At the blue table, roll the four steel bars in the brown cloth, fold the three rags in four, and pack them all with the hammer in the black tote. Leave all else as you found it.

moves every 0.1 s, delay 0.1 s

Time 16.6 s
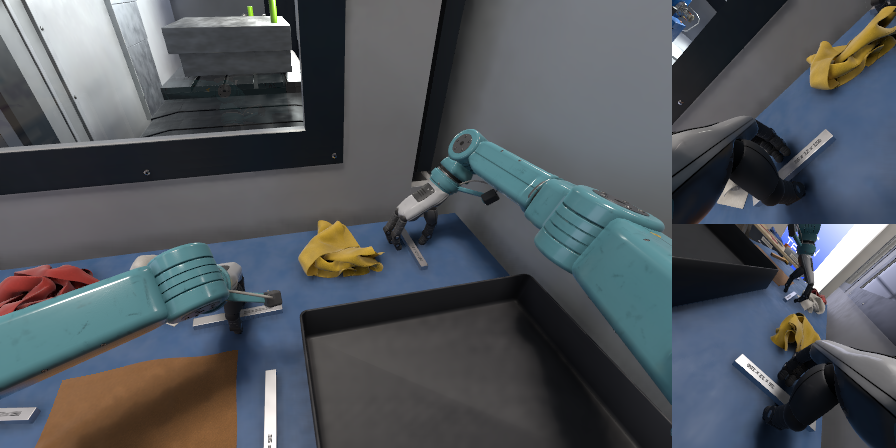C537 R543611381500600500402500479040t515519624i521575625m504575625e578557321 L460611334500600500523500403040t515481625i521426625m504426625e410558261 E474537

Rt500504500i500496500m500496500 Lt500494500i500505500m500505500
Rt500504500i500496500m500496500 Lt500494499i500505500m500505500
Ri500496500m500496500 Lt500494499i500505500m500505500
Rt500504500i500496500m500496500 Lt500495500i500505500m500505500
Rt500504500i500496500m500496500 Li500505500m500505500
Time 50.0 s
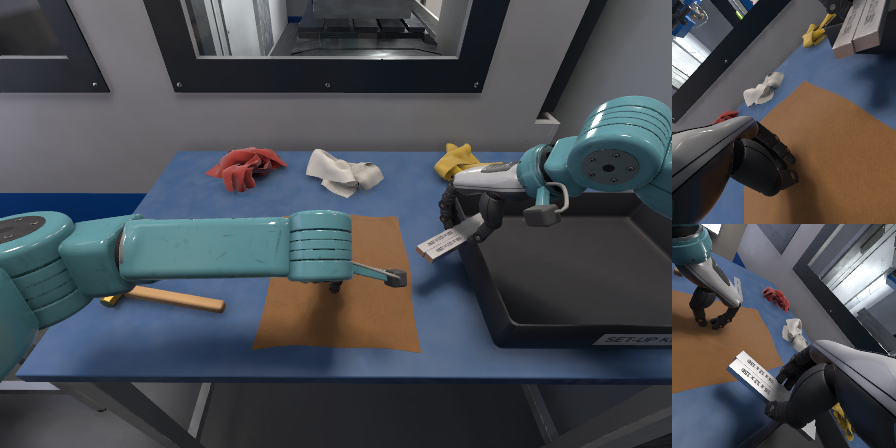C543 R551583337499600502448498585026t515524624i521565625m504566624e620550272 L500604330500600500501500400024t515473624i522435627m504434626e426556297 E500543

R490501497500505500500 L481482511500502500500t501505500i499493499
R486502497500506500500 L476484514500503500500
R482503497499507500500 L472488516500503500500e474488494
R479504496499508500500 L469492519500504500500
R477505496500509500500 L467495521500504500500
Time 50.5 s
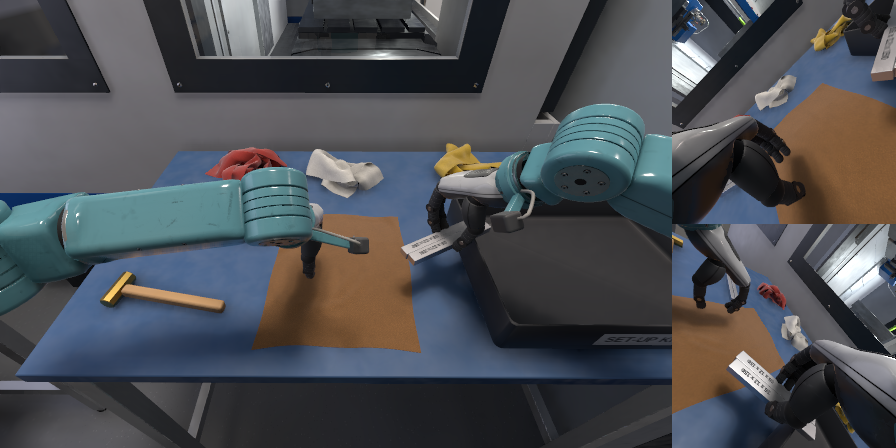C543 R544585336500600501457499590026t515524624i521565625m504566624e615552277 L489596337500600501496501400042t515482624i521425625m504425625e414551295 E500543

R475506495500509500500 L466497522500504500500
R475506495500509500500e481502516 L465497522500505500500
R475506495500509500500 L466498522500505500500
R474505496501509500500 L467498521500504500500
R473507496500508500500 L470500519500504500500
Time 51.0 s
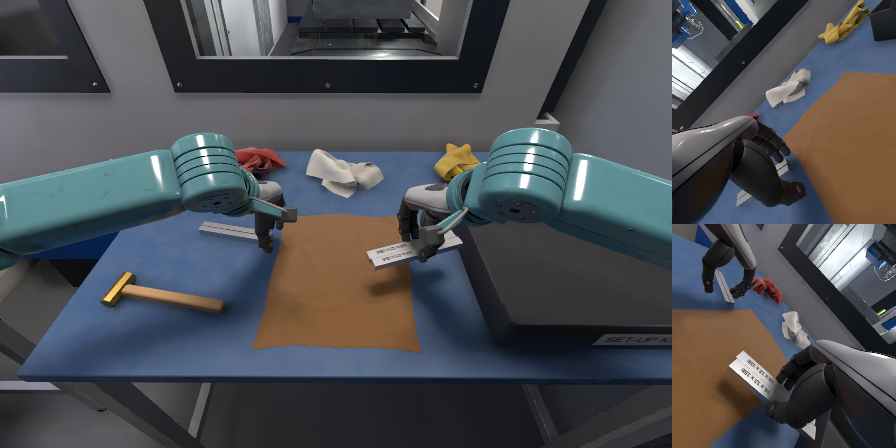C543 R531589334500600501473499596026t515524624i521565625m504566624e604555285 L471595349500600500487500401042t515482624i521425625m504425625e402550289 E500543

R473509496500508500500 L473501518500504500500
R471510496500509500500 L476503516500503500500
R470510496500509500500 L479504515501503500500e492496495
R470511496500508500500 L482505513501503500500e495497497
R472512496500507500500 L484505511
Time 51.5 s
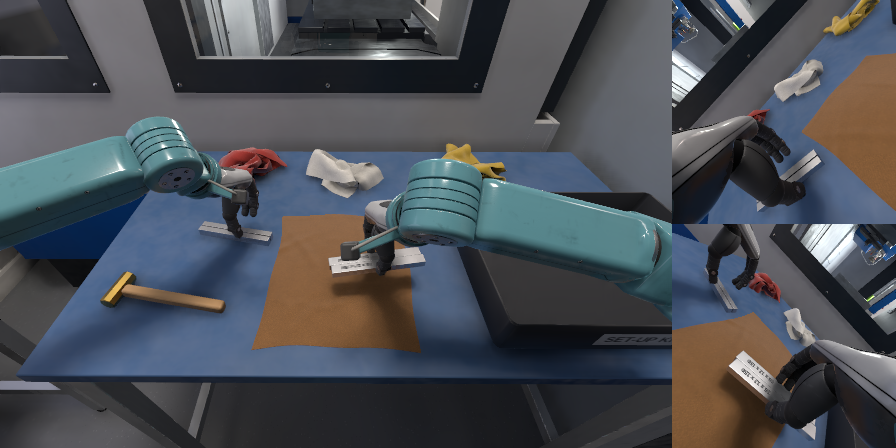C543 R516595332500600501489499599026t515524624i521565625m504566624e588559293 L458596358500600500481500402042t515482624i521425625m504425625e397549286 E500543

R475513496500506500500 L487506509500502500500
R478513497500505500500 L489507508
R484513498500504500500 L492508506500501500500
R489513498 L495508504
R493512499500501500500e493503500 L497507502
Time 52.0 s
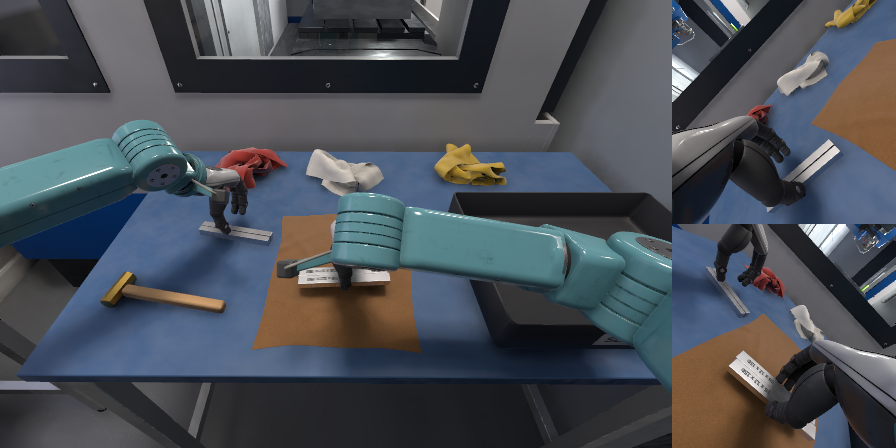C543 R504602330500600501498499600026t515524624i521565625m504566624e576564295 L452600363500600500478500402042t515482624i521425625m504425625e396550285 E500543

R496510499 L499506501
R498507500 L500505500
R499506500 L500505500
R500504500 L500503500
R500502499 L500502500
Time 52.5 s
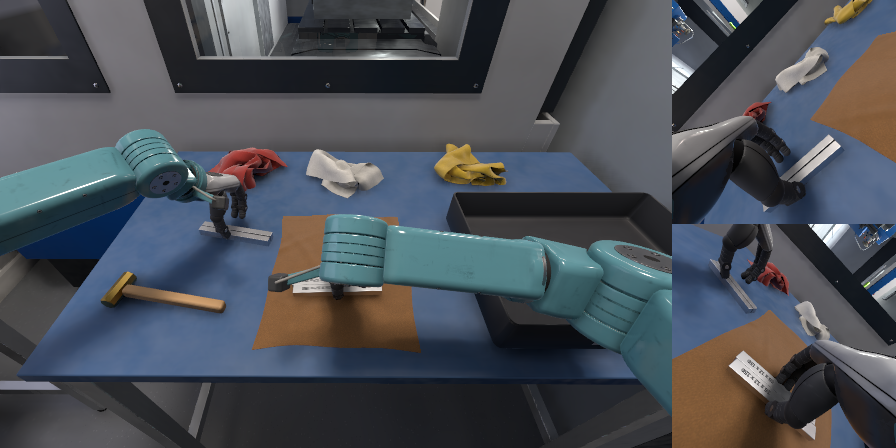C543 R502608330500600501499499600026t515524624i521565625m504566624e575566294 L451603363500600500478500402042t515482624i521425625m504425625e396552285 E500543

hold
R500499500
hold
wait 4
L500502500
R500499500501500500500 L500504500
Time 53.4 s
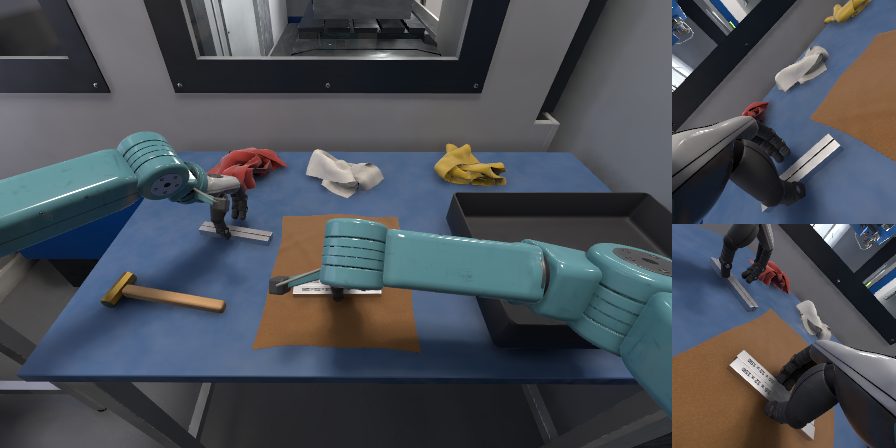C543 R503609330500600501499499600026t515524624i521565625m504566624e575566294 L451604363500600500478500402042t515482624i521425625m504425625e397552285 E500543

L500506500
L500507500
R499499500 L500508499500501500500
L500508499
L500507500
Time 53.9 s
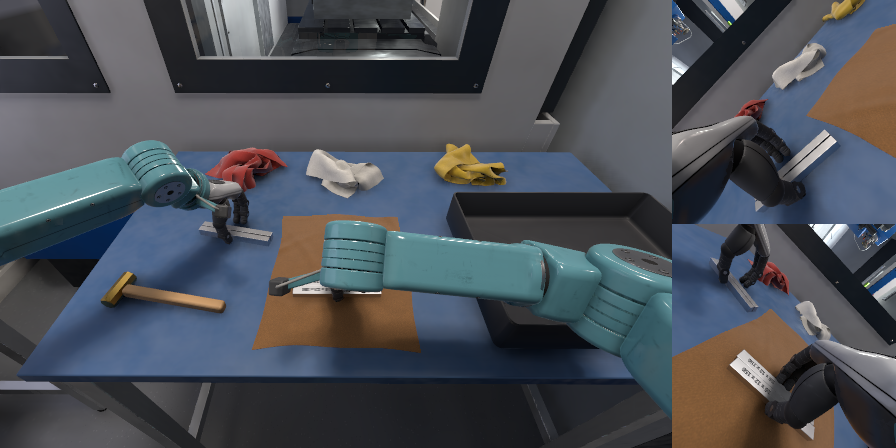C543 R502609330500600502499498600026t515524624i521565625m504566624e575566294 L451608363500600500477500403042t515482624i521425625m504425625e397554285 E500543

R500499500501501500500 L500505500
hold
R500499499
hold
hold
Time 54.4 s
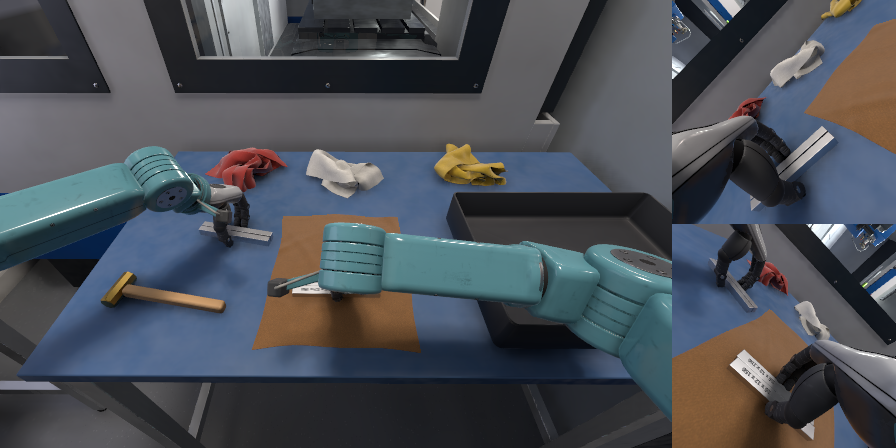C543 R502609330500600503500497600026t515524624i521565625m504566624e575567294 L451609363500600500477500403042t515482624i521425625m504425625e397554285 E500543

hold
Rt502524493i499485495m500491496 Lt500498500i500501500m500501500
Rt501511498i499493499m500496499 Lt500494500i500505500m500505500
Rt500499500i500501500m500501500
Rt500499500 Lt500495500i500505500m500505500
Rt500499500i501501500m500502500 Lt500496500i500505500m500505500
Rt500498500i500502500m500502500 Lt500496500i500505500m500505500
Rt500497500i500504500m500504500 Lt500496500i500505500m500505500
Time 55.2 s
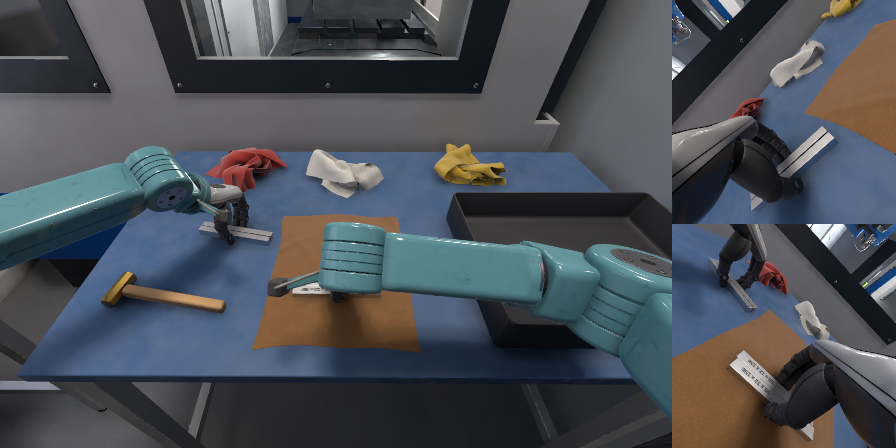C543 R502609330500600503500497600031t515522624i522568625m504568624e575566294 L451609363500600500477500403027t516474625i521432625m504432625e397554285 E500543

Rt500496500 Lt500495500i500505500m500506500
Rt500498500i500503500m500503500 Lt499500500i500506500m500500499
Ri500502500m500502500 Lt500499500i500501500m500501500
Rt500501500i500502500m500502501 Lt500491497i500505498m500504498
Lt502479494i500512496m500508498
Lt503471489i499518493m500510496
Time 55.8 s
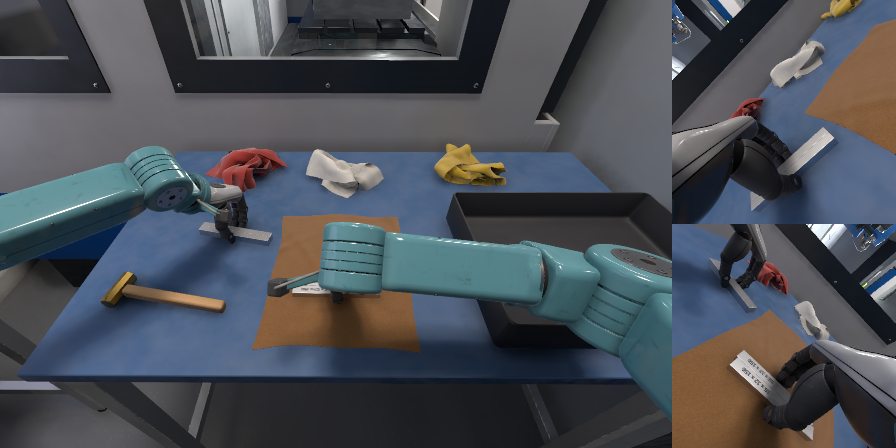C543 R502609330500600503500497600039t515519624i522573625m504573625e575566294 L451609363500600500477500403019t515470624i521437625m504437625e397554285 E500543

Lt503471489i499519493m500510496
Lt503471489m500511496
Li499519493
hold
L500500500
hold
Lt503471488
hold
hold
hold
hold
hold
hold
hold
hold
hold
hold
Lm501511495
hold
hold
hold
hold
hold
hold
hold
Lt503471489
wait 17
R500496500499500500500 L500497500
R500491500 L500494500
R500485500499500501500 L500489500500500501500
R500482500498499501500 L501485500
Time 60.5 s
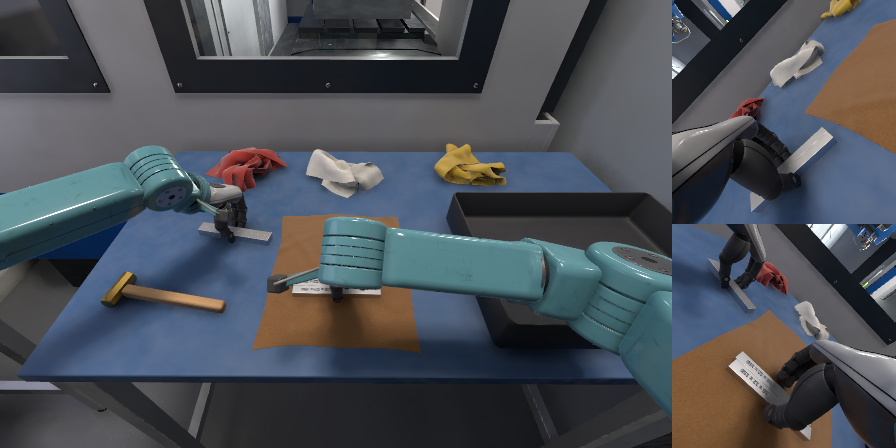C543 R502606330500600502500498600039t515520624i522573625m504573625e575565295 L451608363500600500477500403018t515470624i520437625m504437625e397553285 E500543

R501484500 L501487500
R501488500 L500491500
R500493500 L500494501
hold
R500500500
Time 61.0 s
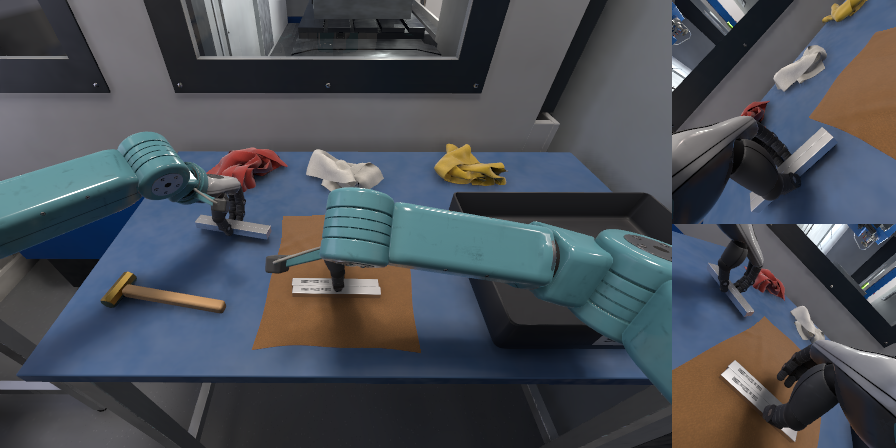C543 R502600330499600500499500600039t515520624i522573625m504573625e575563296 L451604363499600500477500403018t515470624i520437625m504437625e397552285 E500543

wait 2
R501500499t500501500m500499500 L500498499
R504498498500499500500t500505500i500496500m500495500 L502497498499499500500
R508496497500497500500t500505500m500495500 L504495496
R513494496500495500500t500505500m500495500e517493499 L508492494500499500500m501511495
R518492494500493499500t500501500i500501500m500499500 L510490493501498500500
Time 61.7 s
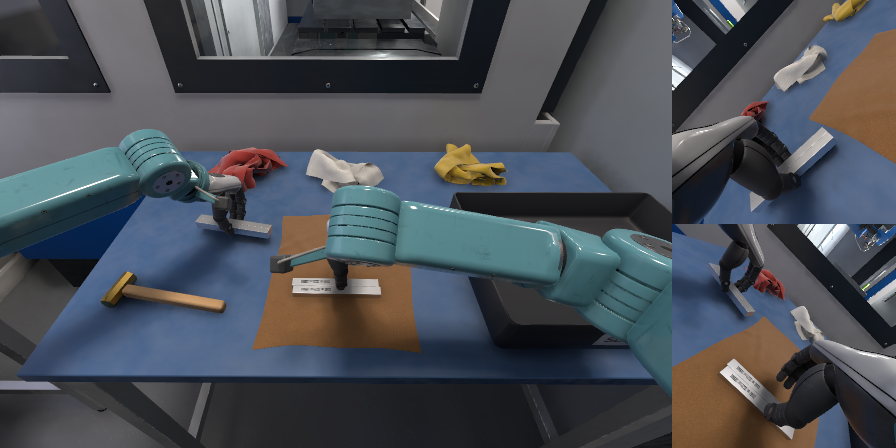C543 R505599330499600500496500600031t515524624i521570625m504569625e580561295 L453603362499600499478499402018t515470624i520437625m504437625e397551286 E500543

R524489492500491499500t500506499i499497500m500498499 L513488491500497500500
R527487491500490500500t500501500i500499500m500499500 L515486488500497499500
R528488491499490500500t500502500i500499500 L518487487500497499500e503492503
R527489491499490500500t500507498i500496499m500497499 L520489486500497500500
R526491492500490500500t500499500i500499500m500501500 L523492484500497500500
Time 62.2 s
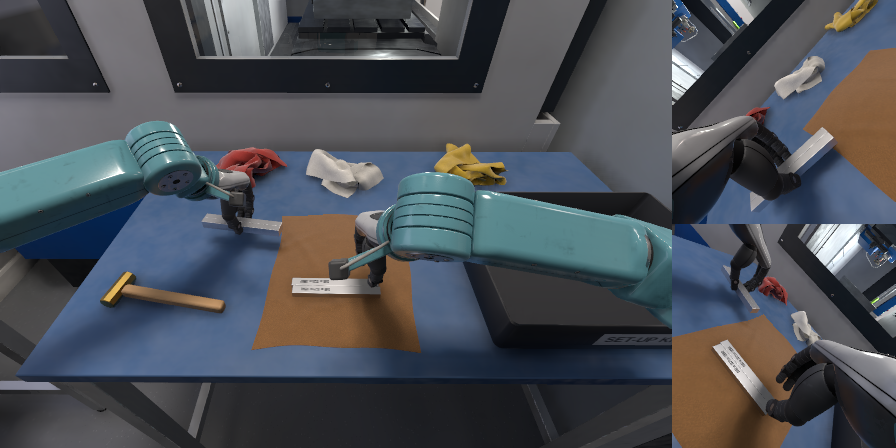C543 R518593325500600500479500598025t515527624i521568625m504567625e596558289 L460597357500600500484500401018t515470624i520437625m504437625e399549287 E500543

R524493492500490500500m500501500 L526494483500497500500
R522495493500491499500i500501501 L529496482500497500500
R522496494499491499500 L531498481500496500500
R522497494499491500500 L532499480499496500500
R521497493500491500500 L532499480499496500500
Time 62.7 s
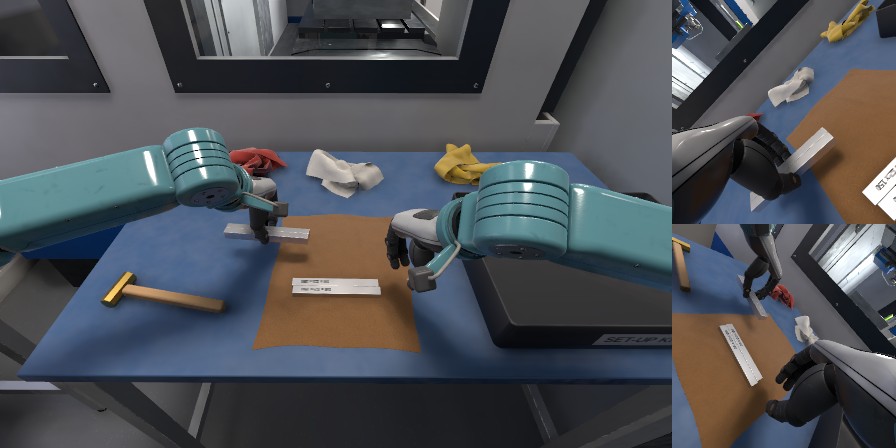C543 R530590322501600500462501593026t515526624i521567625m504567625e611555280 L475595347500600500490500401018t515470624i520437625m504437625e407550292 E500543

R521497493500492500500 L532499480500496500500e523499511
R521497494500492500500 L532500480500497500500e524499511
R520497494500491500500 L531500481500497500500e526500510
R519497494499491500500 L530501482500497500500
R517497495499492500500 L527502483500497500500
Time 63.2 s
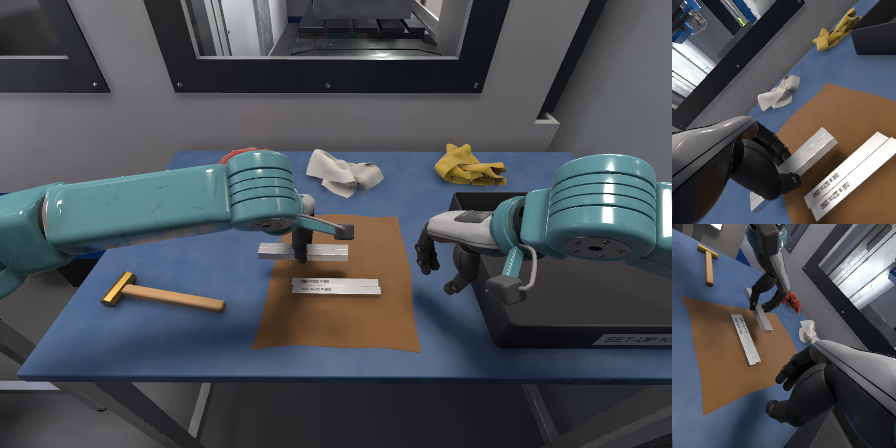C543 R541588318501600500448500585026t515526624i521567626m504567625e621552269 L492596337500600500496500400018t515470624i520437625m504437625e420551297 E500543

R515498496500492500500 L523505485500497500500
R511499497500493500500 L518506489
R508499497500495500500 L513506492500499500500
R504499498500496500500 L508505495500499500500
R502500499 L505504497
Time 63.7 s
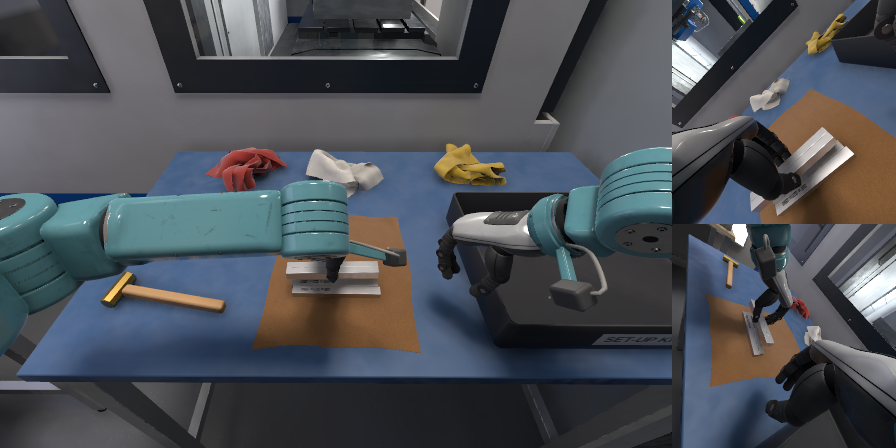C543 R547587316501600500438500578026t515526624i521567626m504567625e626550263 L502599331500600500500500400018t515470624i520437625m504437625e428554298 E500543

R501500500500499500500
hold
hold
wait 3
L500503499500501500500
L500508499500502500500
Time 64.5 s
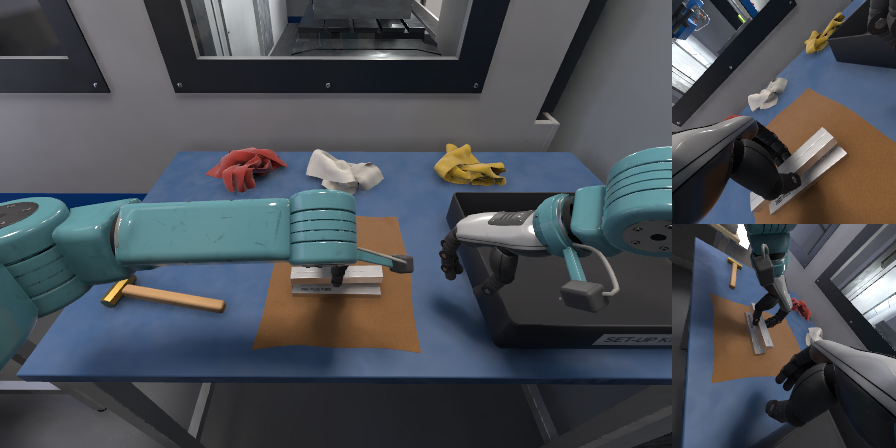C543 R548587316501600500437500577026t515526624i521567626m504567625e626550263 L502600330500600500500500400018t515470624i520437625m504437625e429555298 E500543

L500510499500502500500
L500508499500502500500
L500504499
hold
hold
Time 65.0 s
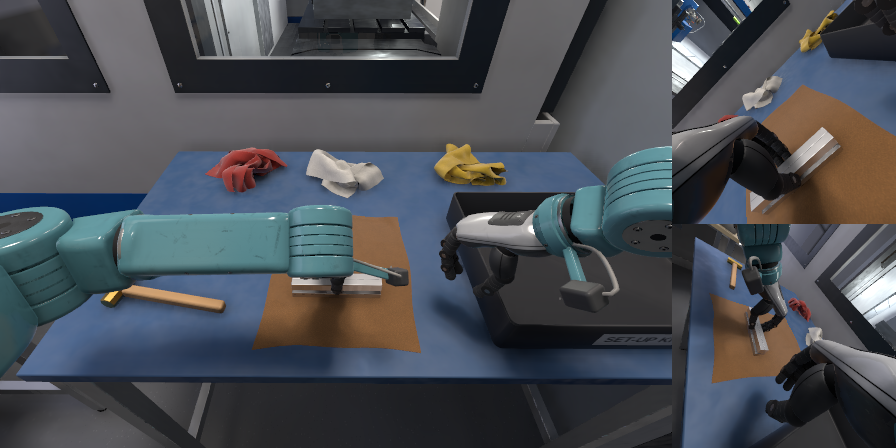C543 R548587316501600500437500577026t515526624i521567626m504567625e626550263 L502605330500600500497500400018t515470624i520437625m504437625e428557298 E500543

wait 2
L500499500
L500500500
hold
L500500500t503472489
L500500500
L500501500
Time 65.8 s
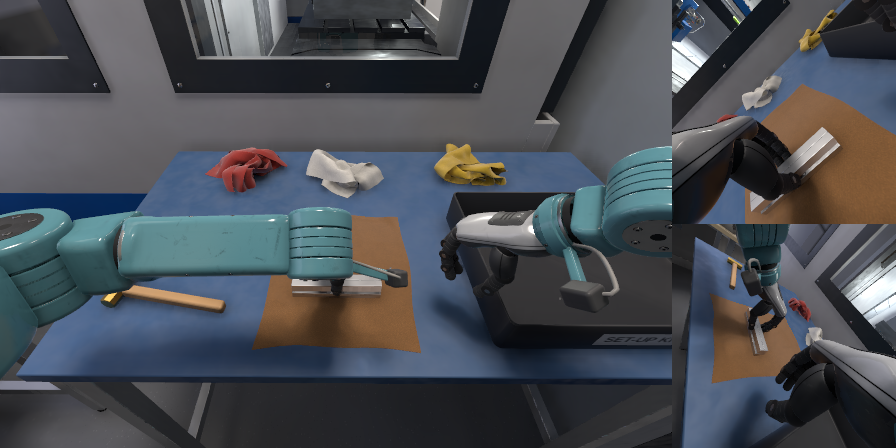C543 R548587316501600500437500577026t515526624i521567626m504567625e626550263 L502605330500600500497500400018t515470624i520437625m504437625e428557298 E500543

hold
L500500500
L500500500
Lm500511495
hold
Lt502471489
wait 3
Lt502475491i500516494m501509496
Lt501489497i500507498m500504498
Lt500501500i500499500m500499500
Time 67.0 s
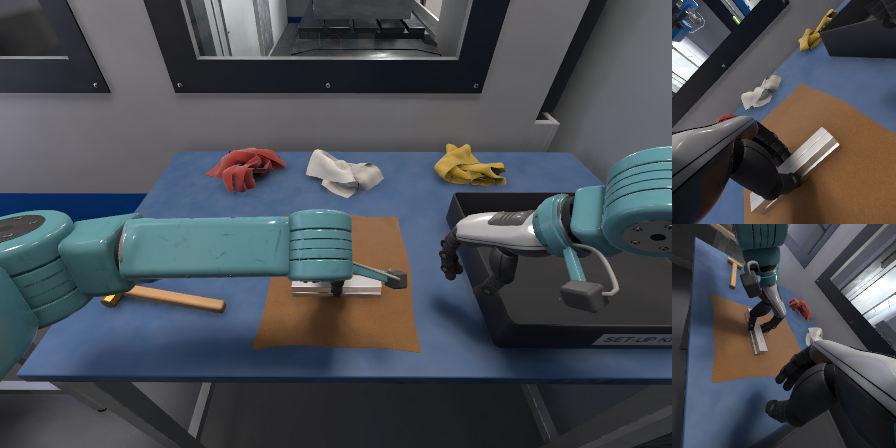C543 R548587316501600500437500577026t515526624i521567626m504567625e626550263 L502606330500600500497500400019t515471624i520437625m504437625e428558298 E500543

Lt500501500
Lt500501500i500498500m500498500
Lt500501500i500498500m500498500
Lt500504500i500496500m500496500
Li500496500
Lt500502500i501498500
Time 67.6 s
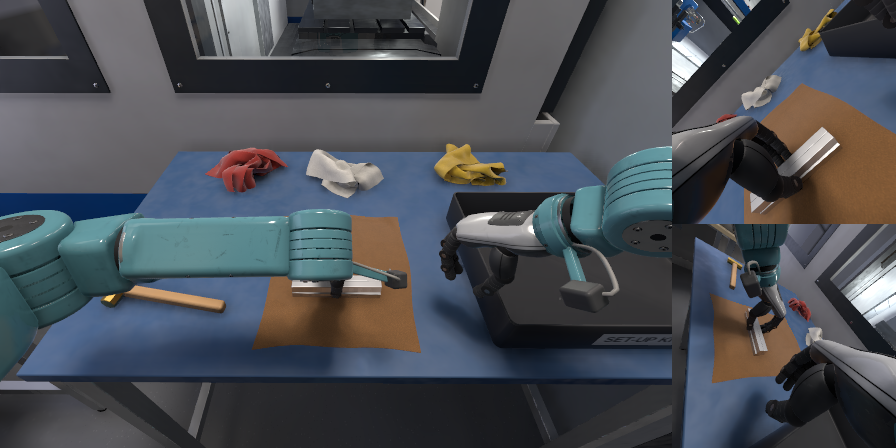C543 R548587316501600500437500577026t515526624i521567626m504567625e626550263 L502606330500600500497500400029t515476625i520432625m504432625e428557298 E500543

Li501499500
Lt500499500
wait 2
L500496500
R499500499 L500492499500501501500
R498501499 L498488498500502501500e497490502
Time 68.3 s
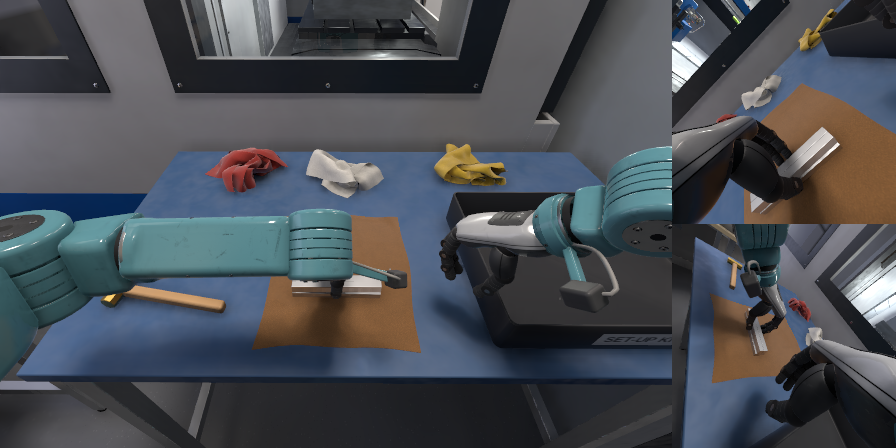C543 R548587316501600500437500577026t515526624i521567626m504567625e626550263 L502605330500600500497500400029t515475625i521431625m504432625e428557298 E500543

R497501498500499500500 L496487497500503500500e493489501
R495501498 L492486495500506500500
R493502497500499501500 L488486491500509500500
R492503497500498501500 L484488489500511500500
R491502497500498500500 L481492486500513500500
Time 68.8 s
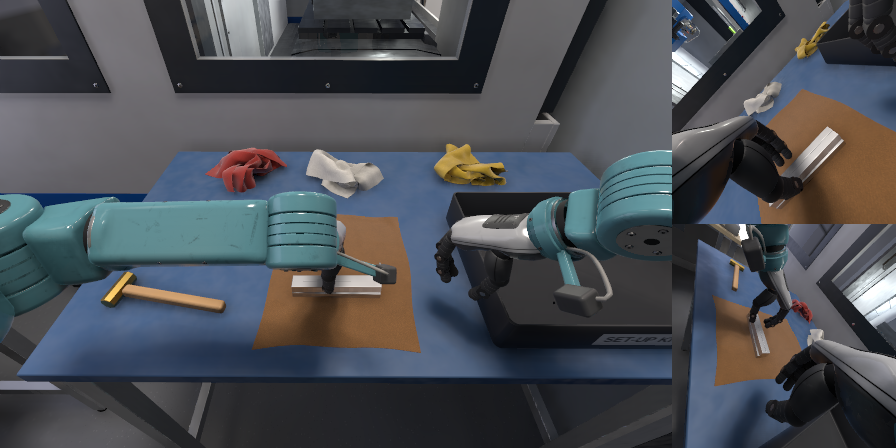C543 R545588315500600500435500576026t515526624i521567626m504567625e625551264 L498598327500600500486500401029t515475625i521431625m504432625e420552297 E500543

R489503496500498500500 L478495484500514500500
R488504495500498500500 L477497483500515500500
R488506495500498500500 L478499482499516500500
R487508494500498500500 L479501482499516500500
R486510493500498500500e494504508 L480503484500516500500
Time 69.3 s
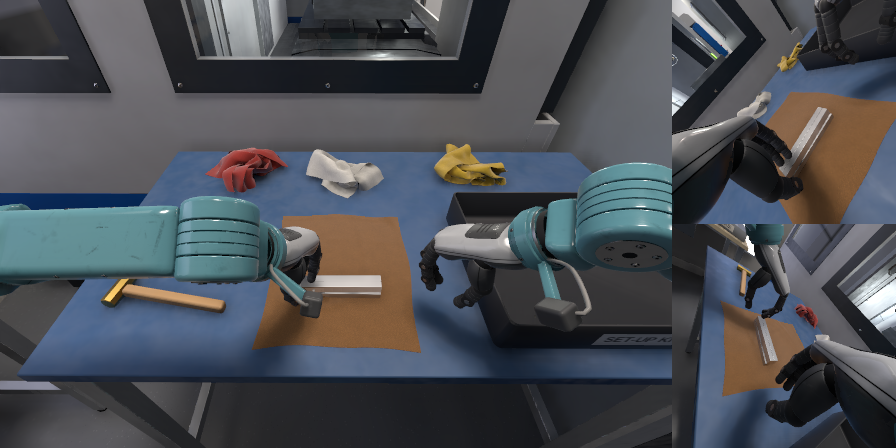C543 R539590313500600500433500574026t515526624i521567626m504567625e622554268 L487596318500600500460500408029t515475625i521431625m504432625e402551289 E500543

R486512492500498500500 L482505484500516500500
R486514492 L484506485499516500500e475496481
R486516492500499500500 L486507486499515500500e478495482
R488517492500499500500 L488510489500512500500
R490517494500499500500 L490512491500510500500
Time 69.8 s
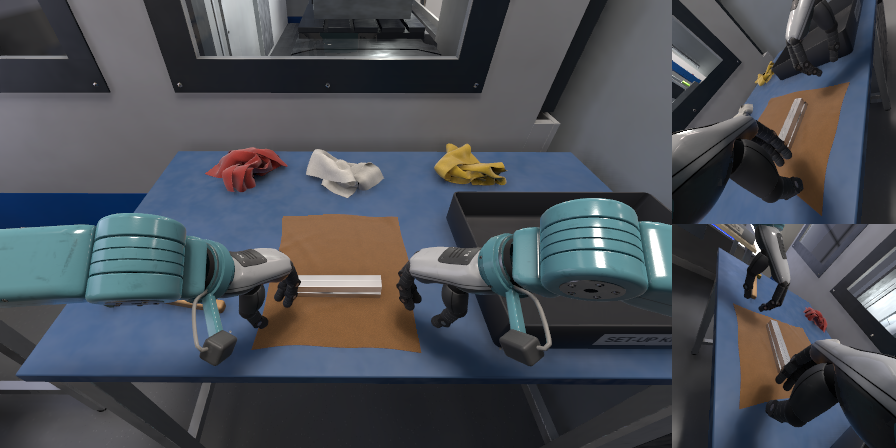C543 R531598308500600500430500572026t515526624i521567626m504567625e618558271 L478599309500600501435501424029t515475625i521431625m504432625e389550279 E500543

R493515496500499500500 L493512493499507500500
R496513497 L496511495499505500500
R498511498 L498510498
R499508499 L499507500
L500504500
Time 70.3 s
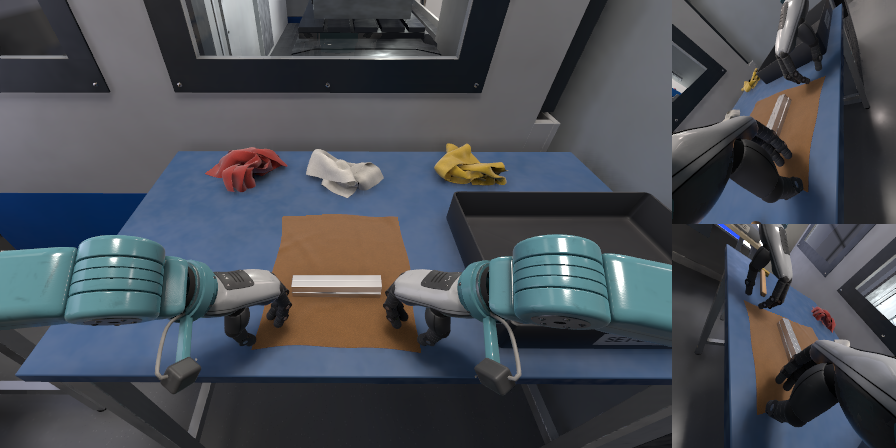C543 R529604307500600500430500571026t515526624i521567626m504567625e617562271 L475604307500600500429500430029t515475625i521431625m504432625e386552276 E500543

hold
hold
hold
R499504501 L500503501
R499507502 L501507502
R499508502 L501509503
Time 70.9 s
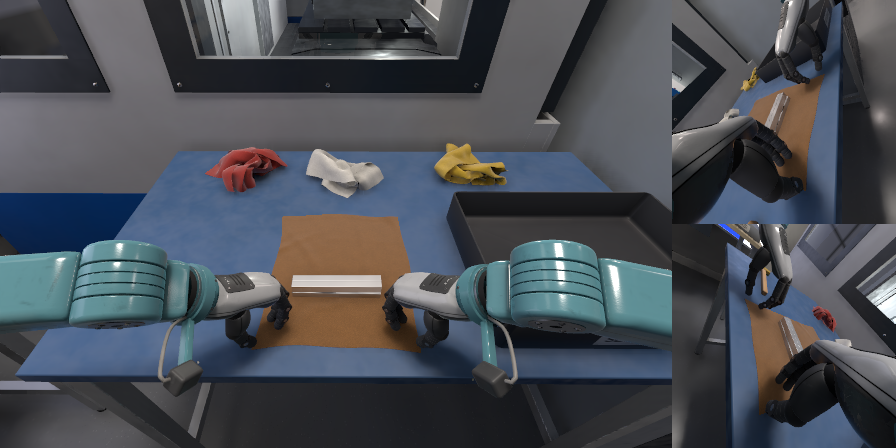C543 R529606307500600500430500571026t515526624i521567626m504567625e617562271 L475606308500600500429500430029t515475625i521431625m504432625e386553276 E500543

R499508502 L501507502
L501504501
R500502500
hold
hold
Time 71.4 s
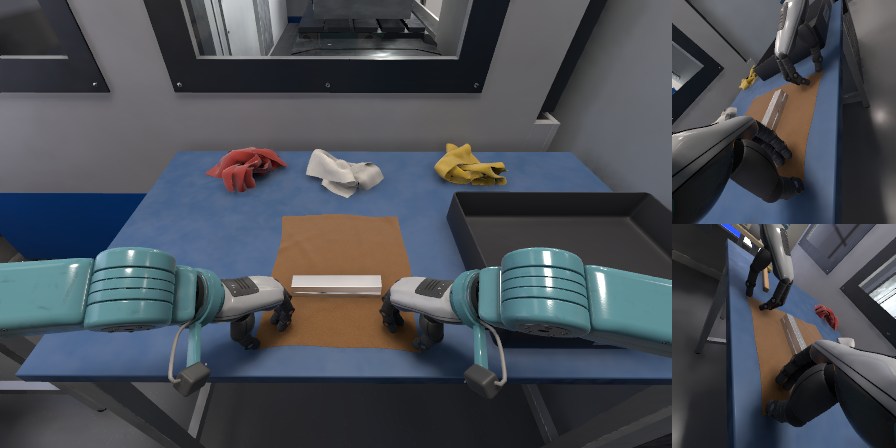C543 R528608307500600500430500571026t515526624i521567626m504567625e616564271 L476608308500600500429500430029t515475625i521431625m504432625e387554276 E500543

hold
R500501500 L500502500
R500502500 L500503500
R500503500 L500503500
R500503500 L499503500
R500504500
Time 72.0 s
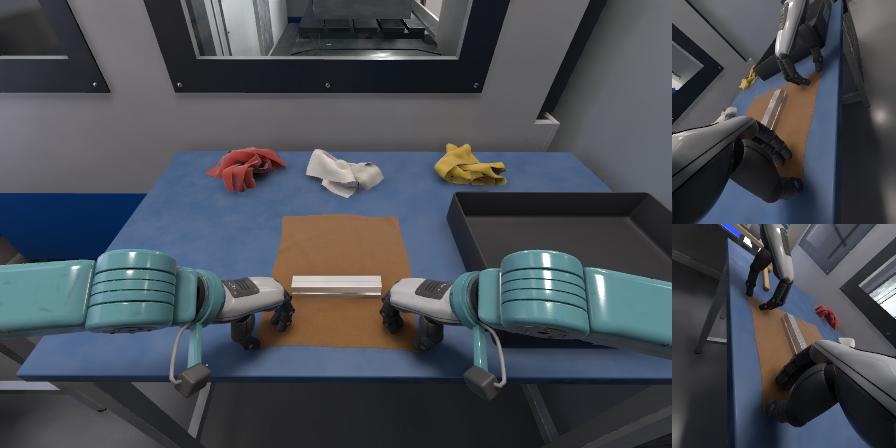C543 R528609308500600500430499571026t515526624i521567625m504567625e616564271 L476609308500600500429500430029t515475625i521431625m504432625e387554276 E500543

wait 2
R500503500t500505500i500495500m500496500 L500503501t500495500i500505500m501505500
R499503501 L501503501
R499503502i500495500m500496500 L501503502t500494500i500505500m500505500
R499503502t500504500i500494500m500495500 L501503502t500494500i500506500m500505500
R499503502i500494500 L502503502t500495500i500506500m500505500
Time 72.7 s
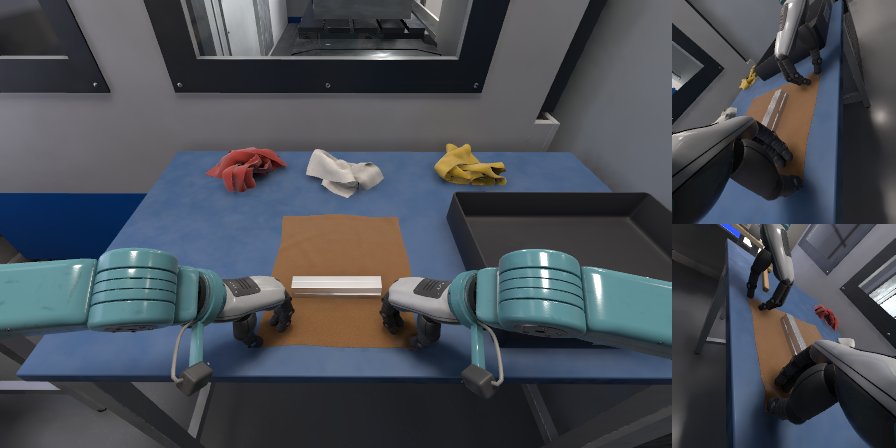C543 R528609308500600500430499571018t515530624i521563626m504563625e616564272 L476609309500600500429500430020t515471625i521435626m504437625e387554277 E500543

R499503502t500503500i500494499m500495500 L502503502t500494500i500506500m500505500
R499503501t500504500i500493499m500495500 L501503502t500494500i500507500m500505500
R499503501i500494499m500495500 L501503501t500494500i500507500m500505500
R499503502t500504500i500494500m500495500 L501503501t500494499i500508499m500505499
R499503502t500504500i500494500m500495500 L501503501t500494500i500509499m500505500
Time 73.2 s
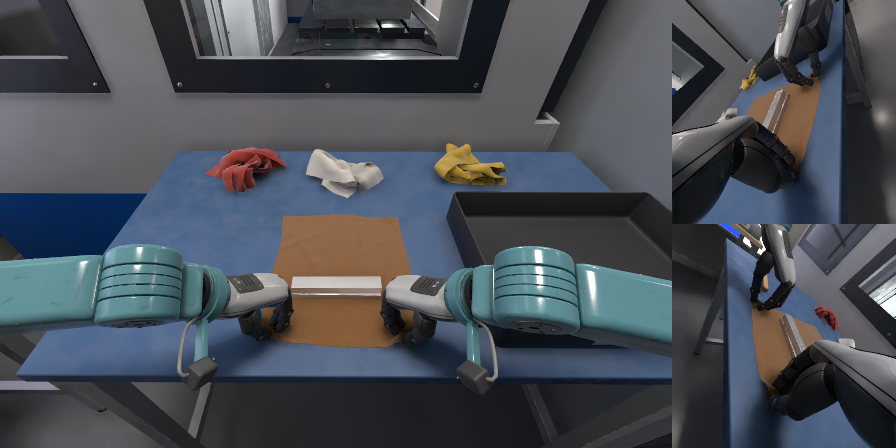C543 R527609309500600500430499571006t515535624i521556626m504555625e615564273 L478609310501600500429501430004t515463625i521443627m504445626e388554278 E500543

R499503501t500504500i500494499m500495500 L501503501t500494500m500505500
Rt500504500i500494498m500495500 Lt500494500i499502499m500505500
Rt500504500m500495500 Lt500494499m500505500
Rt500505500 Lt501493498i499507498m500502499
Rt501507498i499495499m500497499 Lt502482492i499515494m500505496
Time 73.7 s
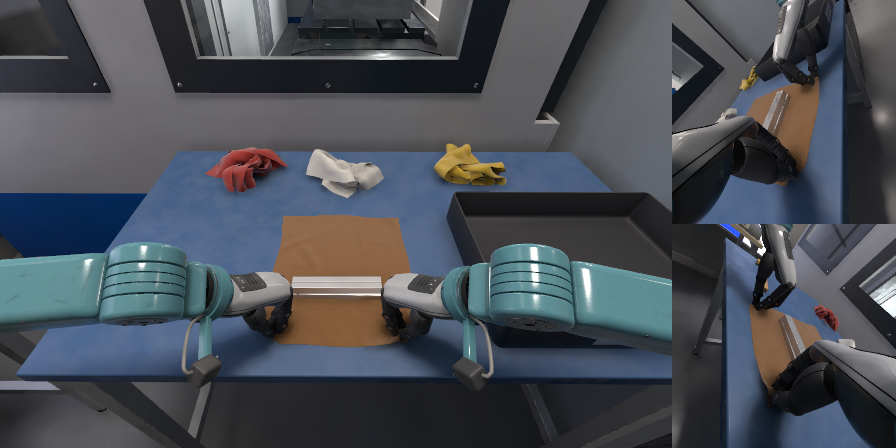C543 R526609310500600501430499571000t515538625i522551625m504549626e614565273 L478609310500600500429500430000t515458625i521447626m504451626e389555278 E500543

Rt502519492i498487495m500493496 Lt503473486i498522490m501508494
R501504500499500500500t504530486i497480491m501489494 L499503500t504472485i497522489m501509495
Rt504532485i497479490m501489494
hold
hold
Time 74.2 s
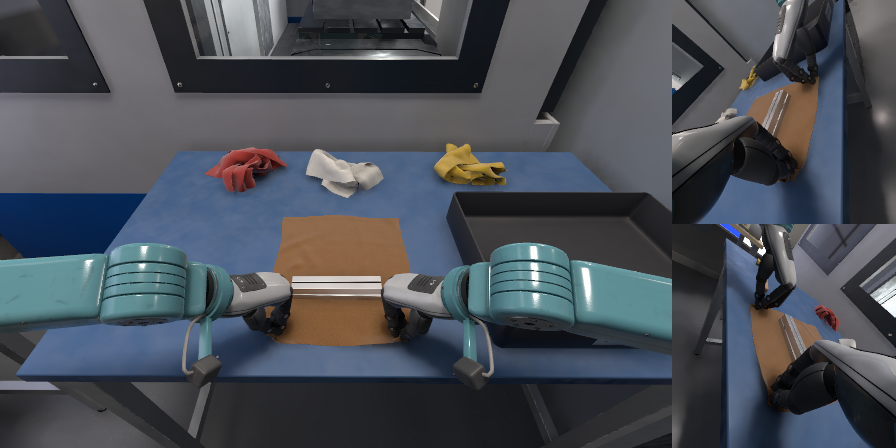C543 R526609310500600500430500571000t515539625i521549625m505547625e614564273 L478609310500600500429501430000t514453623i522450625m505452624e389555278 E500543

hold
hold
hold
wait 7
R501500501498500500500 L499500501498500501500
R501497503496500499500 L499496502496500501500
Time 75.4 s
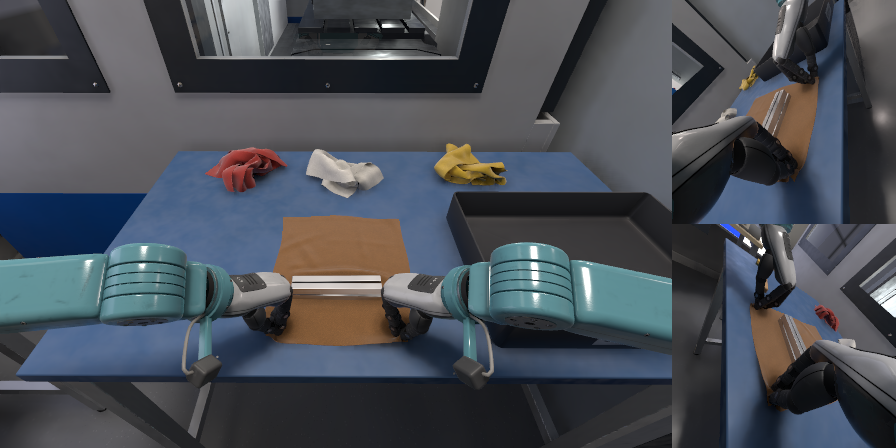C543 R526609310500600499430501571000t516539625i521549625m508548625e614564273 L478609310500600499429499430000t514453623i522450625m505452624e389554278 E500543

R500491506494500499500 L500491505494500500500
R500486508492500500500 L500487507492500500500
R500485510490500500500 L500486508490500500500
R500487511489500500500 L500487510489500500500
R500488512488500500500 L500487512488500500500
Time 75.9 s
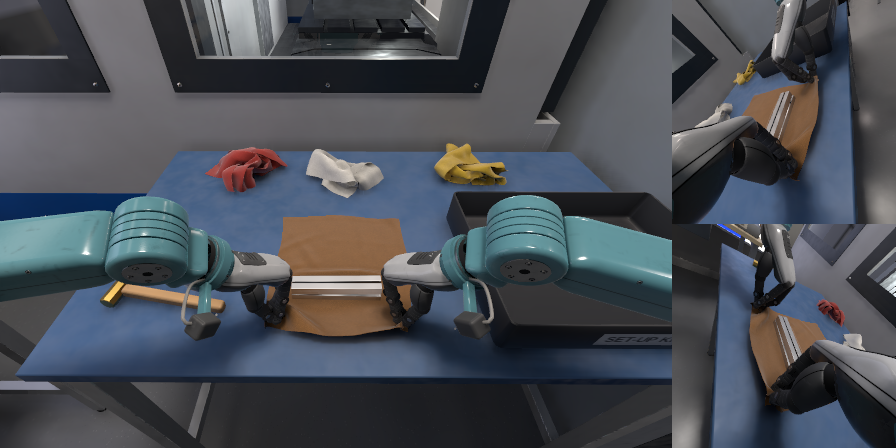C543 R527603313500599484430512570000t516539625i521549625m508548625e611560278 L478603313500599484429488431000t514453623i522450626m505453624e391549281 E500543

R500488513488500500500 L500488513488500500500
R500490511490500500500 L500490510490500500500
R500493508493500500500 L500493507493500500500
L500497504
hold
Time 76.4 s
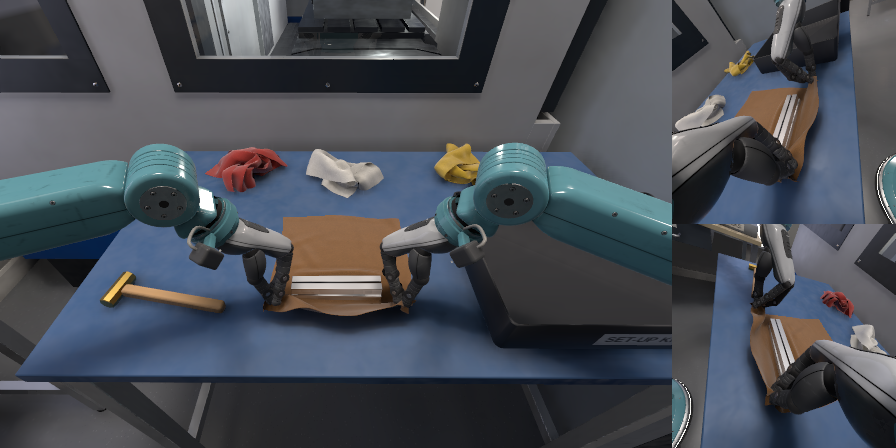C543 R527598317500595469429522567000t516539625i521549625m508548626e607557282 L478598317500595469429478433000t514453623i522450626m505453624e395547285 E500543

L500500500
hold
hold
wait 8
R501499503497500500500 L500499503497500500500
R501497507494500500500 L499497507494499500500
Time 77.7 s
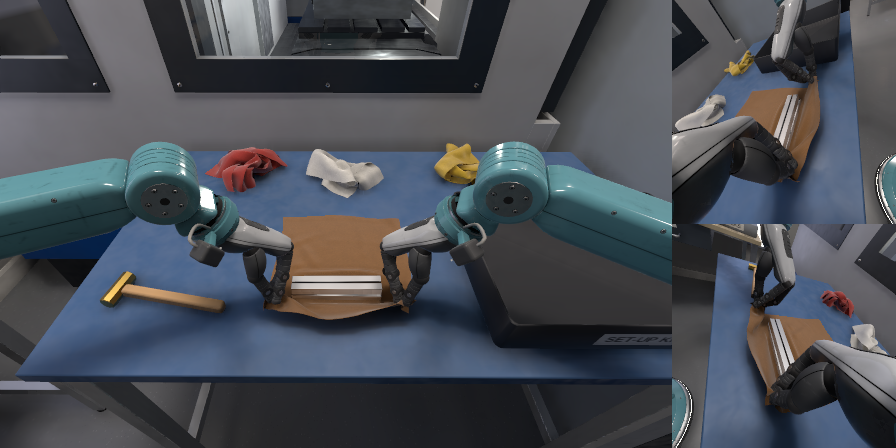C543 R527598318500595468430523567000t516539625i521549625m508548626e607557283 L478598318499595468429477434000t514453623i522450626m505453624e395547285 E500543

R501495511491500500500 L499495511491499500500
R501494513489500500500 L498495514488500500500
R502495515487500500500 L498496515487500500500
R502497515487500500500 L499497515487500500500
R501499516488500500500 L499499516488500500500
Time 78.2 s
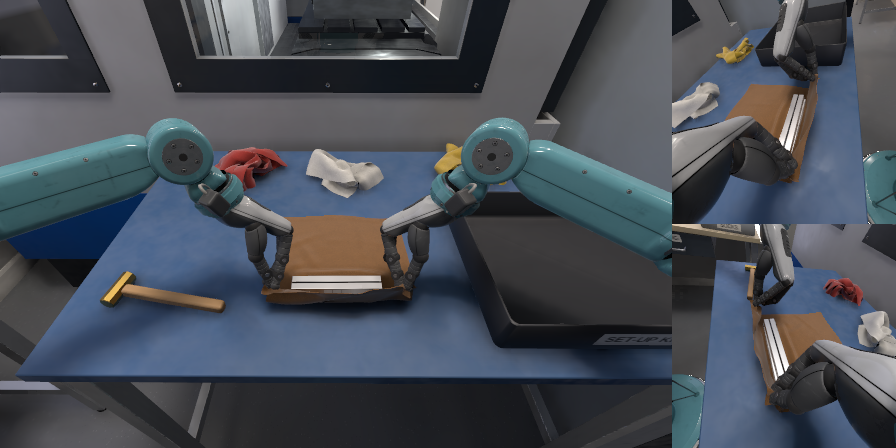C543 R528595324500586449430536561000t516539625i521549625m508548626e600556288 L477595324500586449429464439000t514453623i522450626m505453624e403547290 E500543

R500501516488500500500 L499502516488500500500e522499512
R500504516488500500500 L500504516488500500500
R500506516489500500500 L500505516489500501500
R500507516490500499500 L500507515490500501500
R500508515491500499500 L500509514491500500500
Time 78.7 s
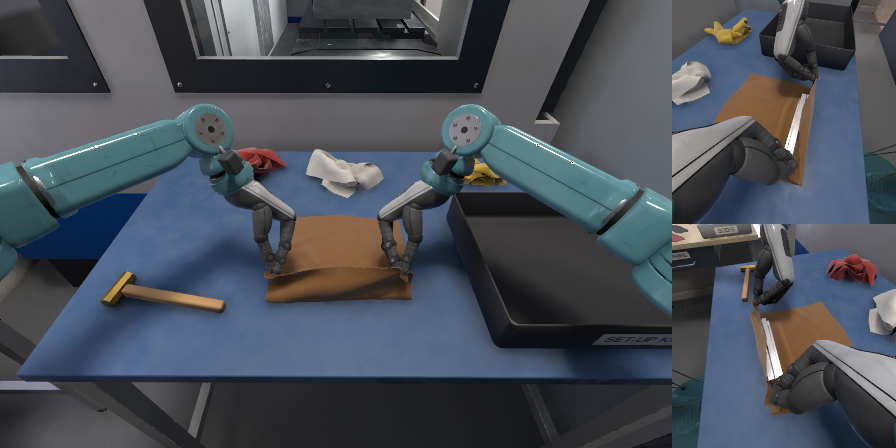C543 R528597332500573432429548552000t516539625i521549625m508548626e586556295 L477597332499573432429451449000t514453623i522450626m505453624e416548296 E500543

R500510513492500500500 L500510513492500500500
R500511511493501500500 L500511512493500500500
R500510509495500500500 L500509509495500500500
R500507507497500499500 L500507506497500501500
R500504504 L500504504498500501500
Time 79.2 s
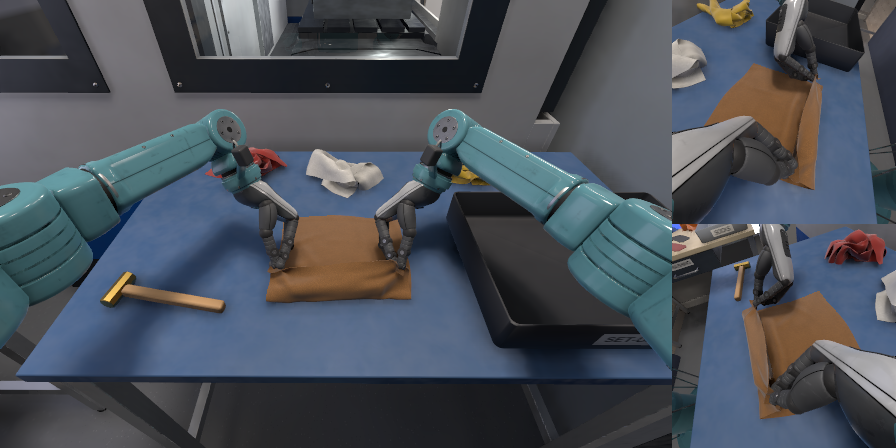C543 R528601337499564424429554546000t516539625i521549625m508548626e573555298 L477601337500565424429446455000t514453623i522450625m505453624e430551299 E500543

hold
R501500500500500500500
hold
R500500500
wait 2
R500500500501500500500 L500500500501500500500
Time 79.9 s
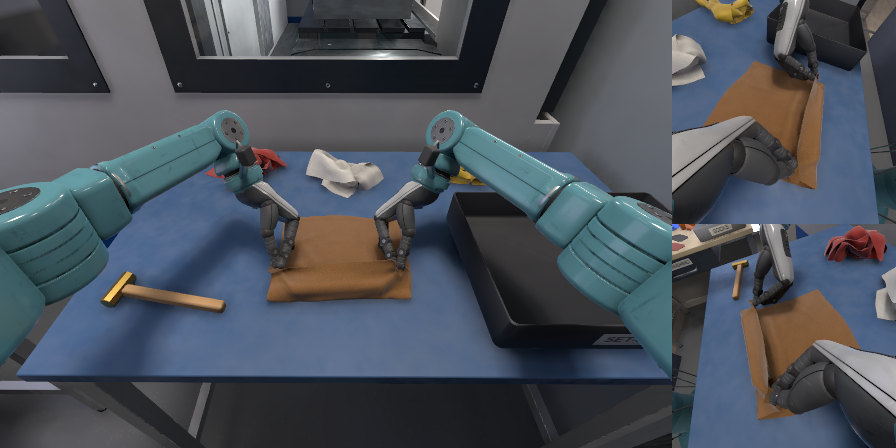C543 R528602337500564423430554546000t516539625i521549625m508548626e572555298 L477602337499564423430445455000t514453623i522450625m505453624e432551300 E500543

R500501500503500500500 L500502500503500500500
R500503501505500500500 L500503500506500499500
R499505501507500500500 L499505501508500499500
R500506501509500500500 L499505501509500499500
R500505500509500500500 L500505500510500500500
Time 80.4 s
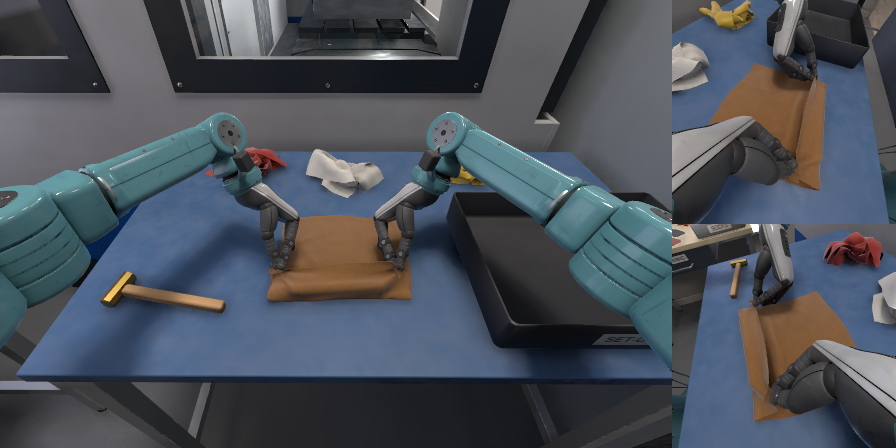C543 R528604338500571429430550550000t516539625i521549625m508548626e578557297 L477604338500571429429450450000t514453623i522450625m505453624e424552298 E500543

R500504499509500501500e519501495 L501504499510500500500
R500504498509500500500 L500504498510500500500
R500503498510500500500 L499504498509500500500
R500504498510500500500 L499504498509500500500
R501503498508500500500 L500504498508500500500
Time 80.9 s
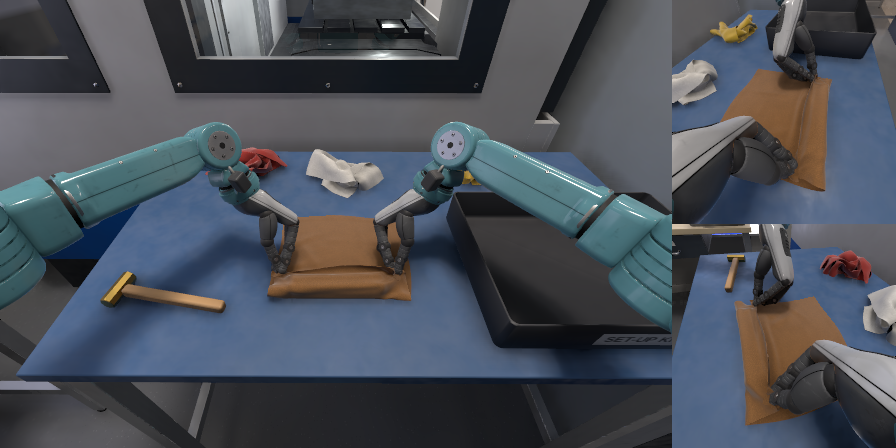C543 R527606337500583444430539559000t516539625i521549625m508548626e588558293 L477606338500583445429461442000t514453623i522450625m505453624e415552295 E500543

R501503499506500500500 L500503499507500500500e489497496
R501502500504500500500 L499502500
L500500500
hold
hold
